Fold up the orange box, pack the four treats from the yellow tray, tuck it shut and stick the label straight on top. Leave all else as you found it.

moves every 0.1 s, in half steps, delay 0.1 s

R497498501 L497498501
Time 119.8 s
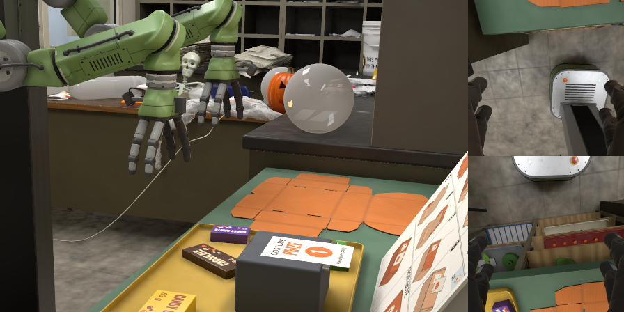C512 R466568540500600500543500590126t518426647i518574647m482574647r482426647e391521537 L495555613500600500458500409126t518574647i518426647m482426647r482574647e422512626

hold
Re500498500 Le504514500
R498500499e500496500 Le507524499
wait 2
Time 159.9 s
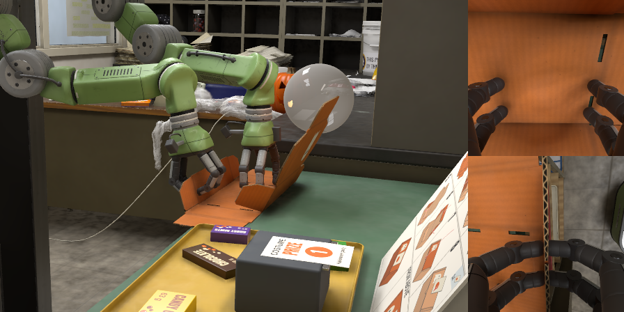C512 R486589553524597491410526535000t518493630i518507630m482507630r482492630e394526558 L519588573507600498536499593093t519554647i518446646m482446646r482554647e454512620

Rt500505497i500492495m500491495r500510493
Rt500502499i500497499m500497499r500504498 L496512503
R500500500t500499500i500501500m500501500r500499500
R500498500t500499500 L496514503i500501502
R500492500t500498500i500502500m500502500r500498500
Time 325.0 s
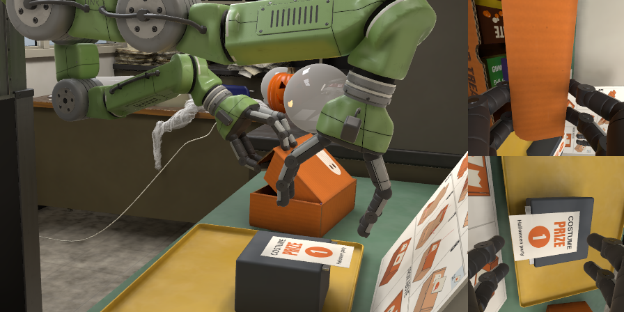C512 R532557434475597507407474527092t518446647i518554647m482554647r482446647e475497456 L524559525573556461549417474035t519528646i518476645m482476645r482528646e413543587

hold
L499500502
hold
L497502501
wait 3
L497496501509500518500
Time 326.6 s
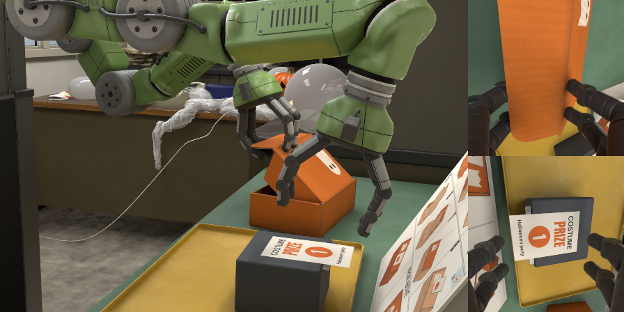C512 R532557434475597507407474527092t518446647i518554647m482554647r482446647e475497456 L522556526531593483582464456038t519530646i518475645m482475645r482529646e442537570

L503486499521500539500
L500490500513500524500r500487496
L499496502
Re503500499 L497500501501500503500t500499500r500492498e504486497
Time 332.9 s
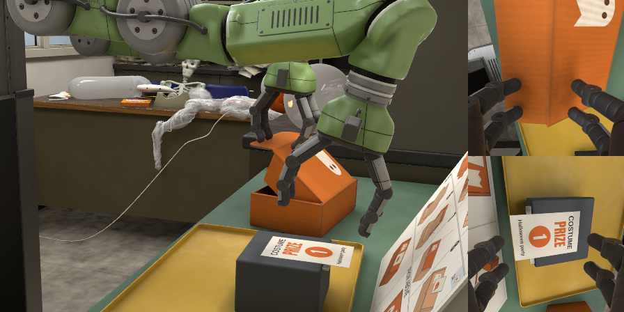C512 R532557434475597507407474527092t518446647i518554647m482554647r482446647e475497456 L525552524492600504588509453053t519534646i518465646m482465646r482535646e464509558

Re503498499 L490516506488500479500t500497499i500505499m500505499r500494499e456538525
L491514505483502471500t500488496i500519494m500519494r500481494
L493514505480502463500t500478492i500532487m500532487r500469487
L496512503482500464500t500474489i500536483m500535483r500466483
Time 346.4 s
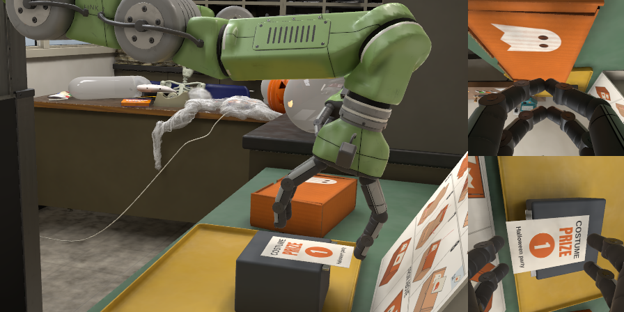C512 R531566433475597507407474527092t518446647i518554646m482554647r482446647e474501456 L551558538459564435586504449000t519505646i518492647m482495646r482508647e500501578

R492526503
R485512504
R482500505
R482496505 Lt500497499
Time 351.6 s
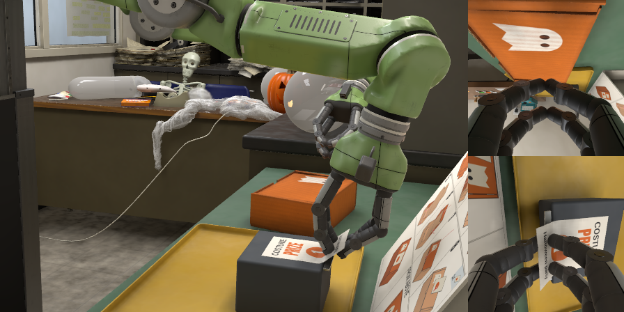C512 R537568432474596507408473528000t518493645i518509648m482509647r482494646e482489453 L550558538459564435586504449000t519505646i518492646m482495646r482508646e500500577

R500498500t500504498i500482491m500483492r500512494
R495486502t500506498i500481491m500482492r500514493
R487470505t500506497i500480490m500481491r500515492 Lt500498499
R479460506t500508497r500516492
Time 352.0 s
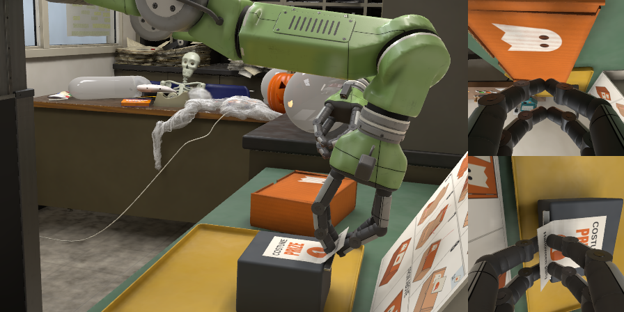C512 R536567432474596507408473528000t518493645i518507647m482508647r482495646e481491453 L551558538459564435586504449000t519505646i518492646m482495646r482508646e500500577

R472458506t500509496i500485493m500483491r500516492
R466452510499500497500t500510495i500484492m500482490r500517491
R459446511500500496500
R456442512498500495500
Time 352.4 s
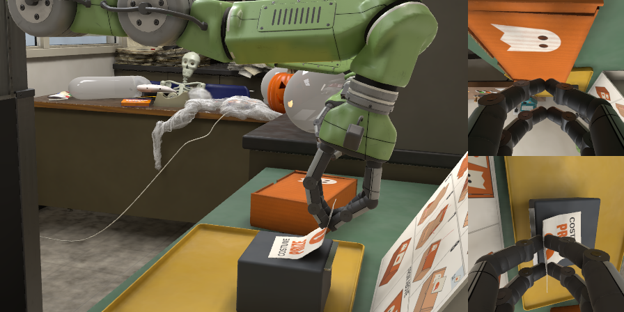C512 R532558433477597506407476528000t518493645i518504646m482506646r482495646e474495456 L551558538459564435586504449000t519505646i518492646m482495646r482508646e500500578

R454442513499500493500
R448444515498500490500
R444450515497500487500
R462468510497500492500
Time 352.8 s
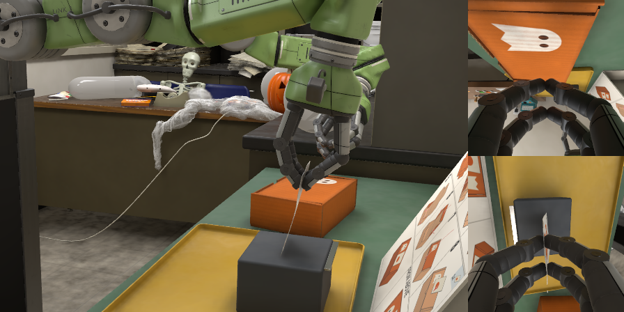C512 R523546436485599504405484528000t518493645i518504646m482506646r482495645e461495460 L551558538459564435586504449000t519505646i518492646m482495646r482508646e500500578

R483486503
hold
Lm500504499
hold
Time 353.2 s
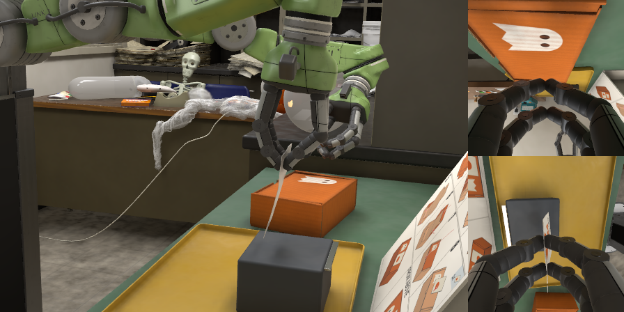C512 R518541437489599503405488528000t518493645i518504646m482506646r482495645e455495462 L550558538459564435586504449000t519505646i518492646m482495646r482508646e500500578

hold
R494498504 Lm500504498
Ri500485493r500518491
hold
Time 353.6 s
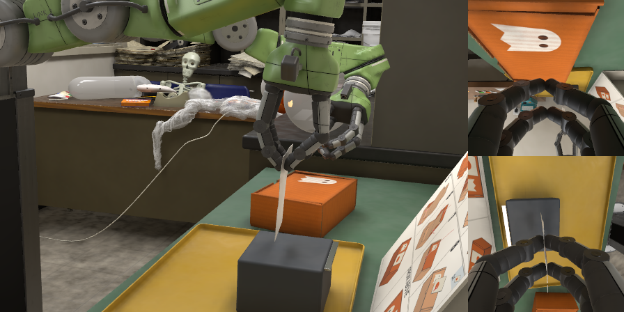C512 R519541437488599503405488528000t518493645i518504646m482506646r482495645e455494462 L551558538459564435586504449000t519505646i518492646m482495646r482508646e500500578

hold
R503496513502528501500 Lt500497499
R509494527504556502500
R512494530505566504500e511482501
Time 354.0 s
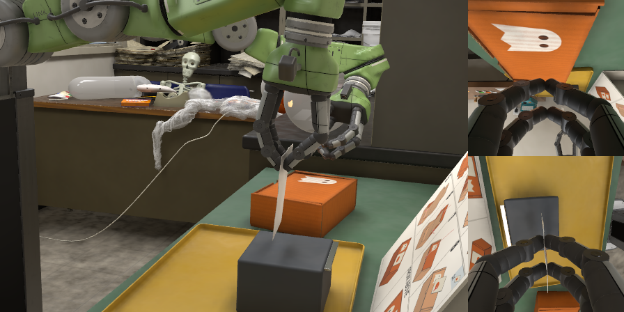C512 R519541439488599505408487537000t518493645i518504646m482506646r482495646e455493463 L551558538459564435586504449000t519505646i518492646m482495646r482508646e500500578

R512494530505566504500e513492500
R512494530503564504500e508498502
R511494532503566504500e505500503
R509496536504566502500e499504506
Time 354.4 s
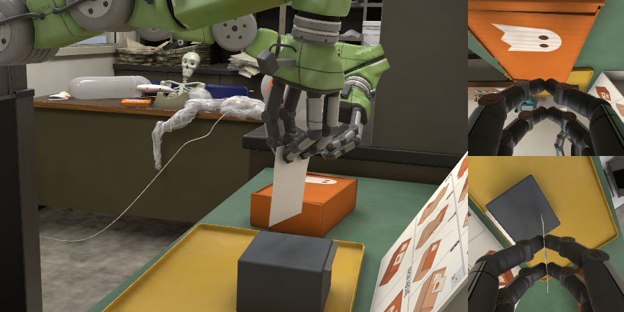C512 R522540446489599513437483576000t518493645i518504646m482506646r482495646e456491463 L551558538459564435586504449000t519505646i518492646m482495646r482508646e500500578

R508496538504566502500e493508510
R505498540502566501500
R506498543500566500500
R505498545501564498500e484518519 Le504498500
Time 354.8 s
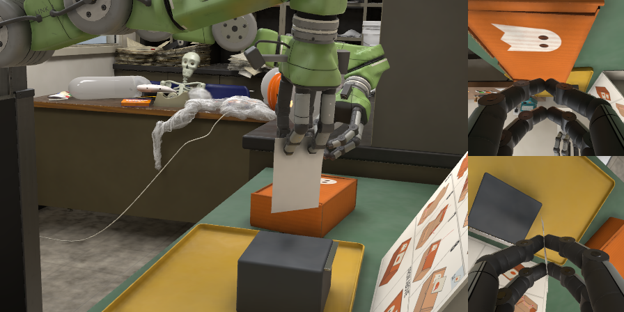C512 R525540454496598518482481597000t518493645i518504646m482506646r482495646e454492466 L551558538459564435586504449000t519505646i518492646m482495646r482508646e500500578

R505498545501564498500e484522519 Le504496500
R505500545503566499500
R506500547504566497500
R505502554507564495500
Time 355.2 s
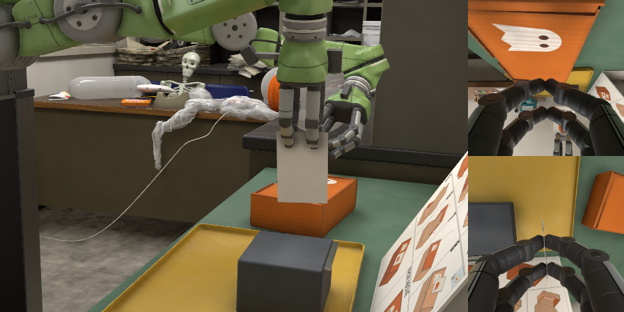C512 R527540464506598518531481593000t518493645i518504646m482506646r482495646e449495471 L551558538459564435586504449000t519505646i518492646m482495646r482508646e500500578

R501502561512562490500
R500502564511562487500
R500502564512564486500
R500504564513564486500
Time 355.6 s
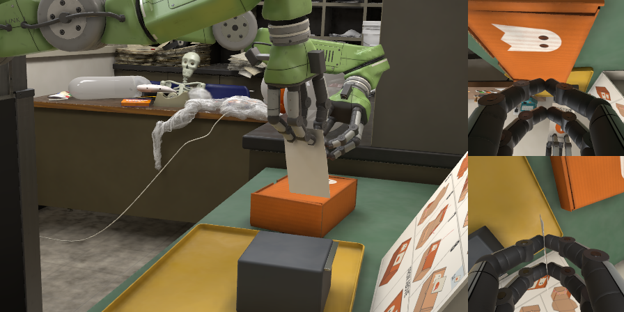C512 R529540477522596517570473566000t518493645i518504646m482506646r482495645e441500476 L551558538459564435586504449000t519505646i518492646m482495646r482508646e501500578

R500506564512562486500
R496510572509558478500t500511494i500486493
R493512577507554468500 Lt500498498
R489512581503552462500
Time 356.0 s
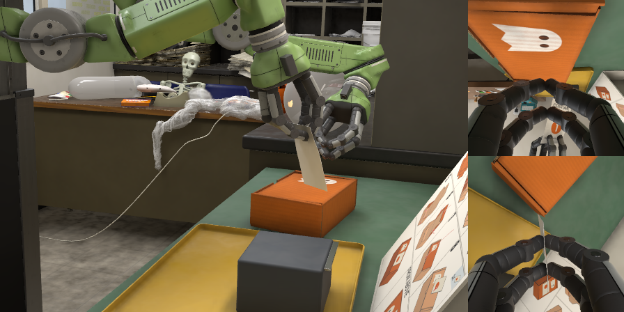C512 R530542492541591509587458526000t518493645i518504646m482506646r482495645e430508482 L551558538459564435586504449000t519505646i518492646m482495646r482508646e501500577

R489512581502552459500 Lt500498499
R491516582501552458500
R493520581499550457500
R492530579493540452500
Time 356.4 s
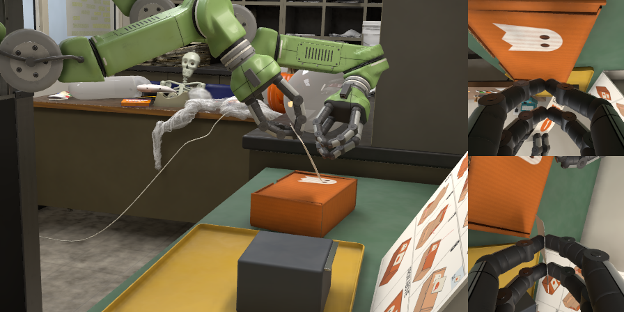C512 R529545510565575489574434491000t518493644i518504646m482506646r482495645e419516486 L550558538459564435586504449000t519505646i518492646m482495646r482508646e501500577

R490542575484532446500
R489548573479530443500
R490544566480526446500
R493522541488516465500
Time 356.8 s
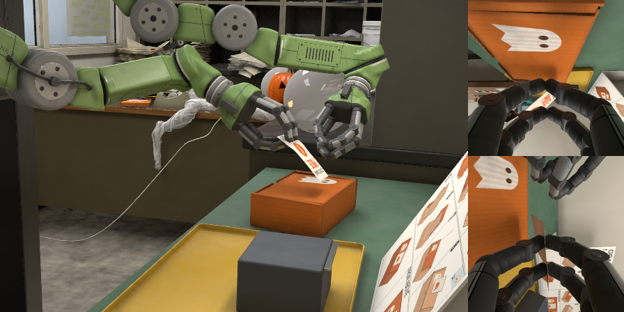C512 R528553526582543462540410484000t518493644i518504646m482506646r482495645e421524496 L551558538459564435586504449000t519505646i518492646m482495646r482508646e501500577

R496506513
hold
R496498494500498500500
Re499540497
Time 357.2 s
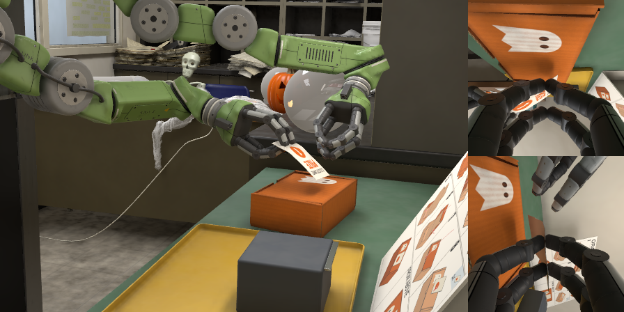C512 R527555532584528454524404487000t518493644i518504646m482506646r482495645e424527502 L551558538459564435586504449000t519505646i518492646m482495646r482508646e501500577

Re500540500 Lt500497499
hold
hold
R501500498
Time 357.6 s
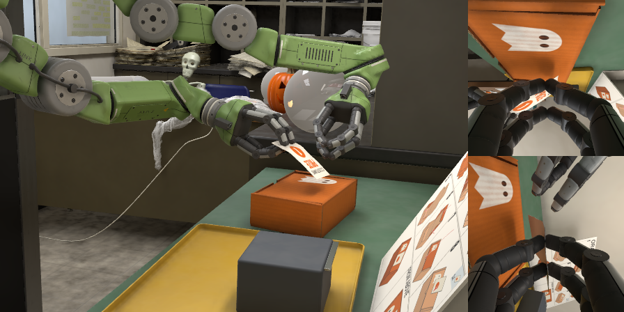C512 R527555531585528454524404487000t518493644i518504646m482506646r482495645e424527502 L550558538459564435586504449000t519505646i518492646m482495646r482508646e501500577

Lm500503499
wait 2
Lm500503498
hold
R502508496e506486505
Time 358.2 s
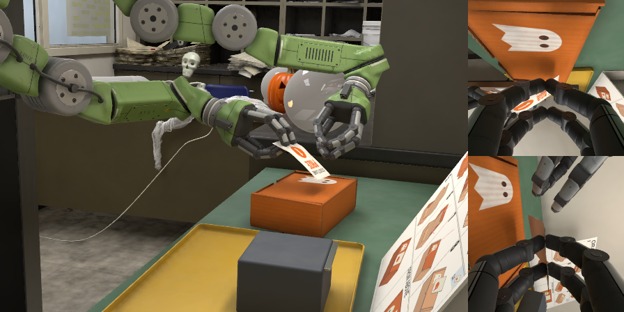C512 R528555531585528454524404487000t518493644i518504646m482506646r482495645e424527502 L551558538459564435586504449000t519505646i518492646m482495646r482508646e501500577

R505524494i500487494m500481490r500518490e509490504
R508536493501500503500
R509538491 L497500496
R507528495504500502500 L495500487
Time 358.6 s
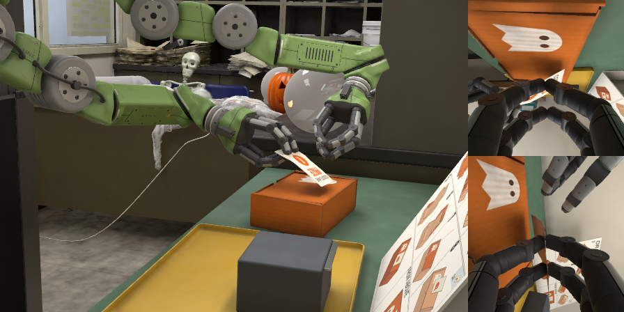C512 R529560530584528454525404487000t518493644i518504646m482506646r482495645e426526503 L550558538459564435586504449000t519505646i518492646m482495646r482508646e501500577

R498522499503500504500 L492508471
R493514501504500506500 L490512462m500504499
R491512500 L489512459t500498499
R493510501503500504500 L487512458
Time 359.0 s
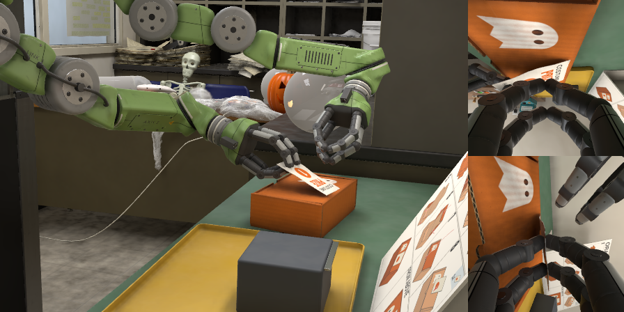C512 R530566530583532455528405485000t518493644i518504646m482506646r482495645e427526504 L550560533459564435586504449000t519505646i518492646m482495646r482508646e500502575

R495508502503500504500 L485516462
R496504500 L482520464
L479522465
L480518472
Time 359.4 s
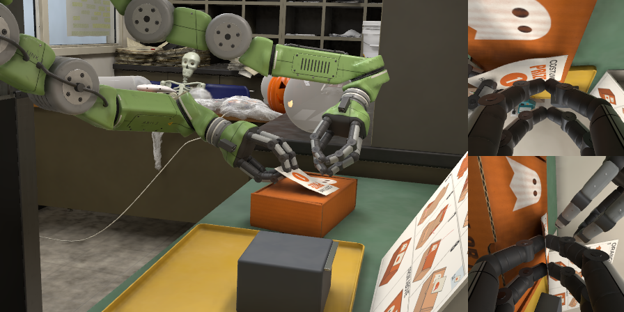C512 R529568531583534455530406484000t518493644i518504646m482506646r482495645e427526504 L547564524459564435586504449000t519505646i518492646m482495646r482508646e498505571

hold
hold
L498496499
hold
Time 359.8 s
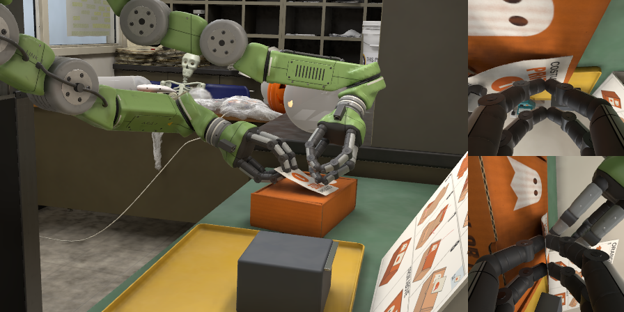C512 R529568530583534455530406484000t518493644i518504646m482506646r482495645e427526504 L545566521459564435586504449000t519505646i518492646m482495646r482508646e496508570

L496500498
R495498496504498497500 L495502496
R495498496506498496500 L494502495500502500500
R495498496506498496500 L494500495
R496498494 L495506496
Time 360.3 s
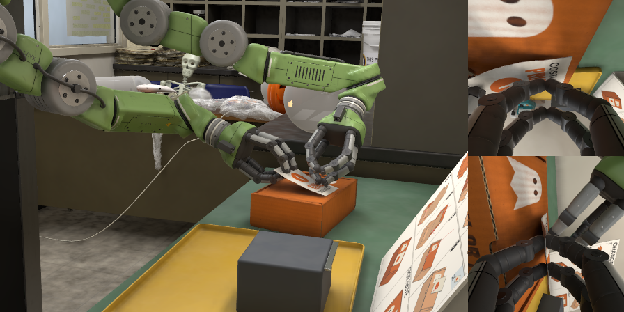C512 R529568530583534457529406482000t518493644i518504646m482506646r482495645e426527502 L544567520459564435586504449000t519505646i518492646m482495646r482508646e496508569

R500498496503500499500 L495514496
R504498497 L495518496
L495518496
L495516497t500494497i500510495m500510495r500490495
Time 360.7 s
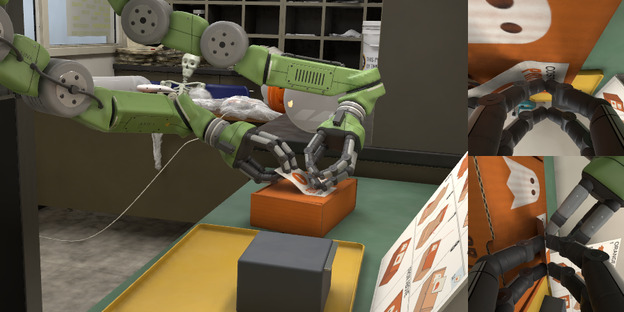C512 R529568530584534458528406480000t518493644i518505646m482506646r482495645e425527501 L544569519459564435586503449000t518504645i518492646m482495646r482508646e496509569

L492516498t500484490i500526485m500525484r500475485
Lt501474483i500538473m500537471r500463473
L496514498500500500500i500539473m500537471r500463473
L496514498t501475484m500537472r500463474
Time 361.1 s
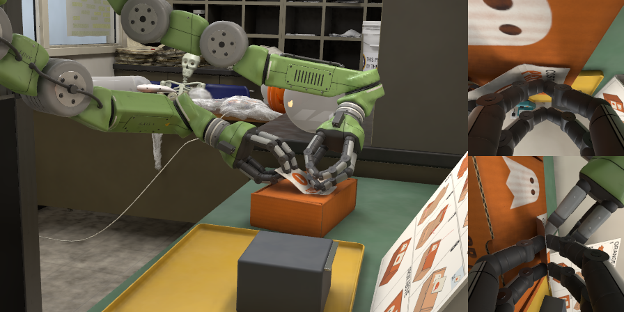C512 R529568529584534458528406480000t518494644i518505646m482506646r482495645e425527501 L544570519459564435586503449000t518502644i518492645m482497645r482507644e496509569

hold
Rt500505497i500493497m500490495r500510495
Rt500501500i500499500m500499500r500501500
Rt500499500i500501500m500501500r500499500 Lt500475484i500540473m500538472r500463474
Rt500498500i500502500m500502500r500498500
